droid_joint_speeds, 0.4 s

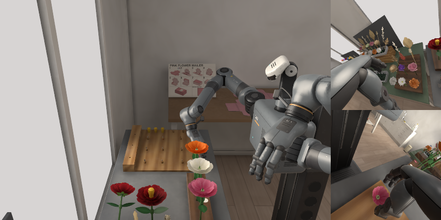R joints 76 92 -84 134 128 -54 -70, 378 -170 71, 0 0 -100, -34 94 0, 62, tips 17 7 124, 27 86 125, 6 86 125, -13 40 67. L joints 106 136 -58 103 -84 107 -155, 299 478 472, 1 0 -100, -82 -58 -1, 96, tips 17 13 122, 29 -106 123, 6 -107 125, -18 -107 121. Torso joints 583. Base. Camera 594 1067 910, -3 -91 -42, -100 4 -1

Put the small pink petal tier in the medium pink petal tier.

[-0.06, -0.05, -0.03, -0.02, -0.07, 0.05, -0.02, 0.51, 0.000, 0.016, 0.000, 0.000, -0.020, 0.000, 0.000, -0.019, 0.000, 0.000, 0.000, 0.000, 0.00, 0.00, 0.00, 0.00, 0.00, 0.00, 0.00, 0.00, 0.000, 0.000, 0.000, 0.000, 0.000, 0.000, 0.000, 0.000, 0.000, 0.000, 0.000, 0.000, 0.000, 0.000, 0.000, 0.000]
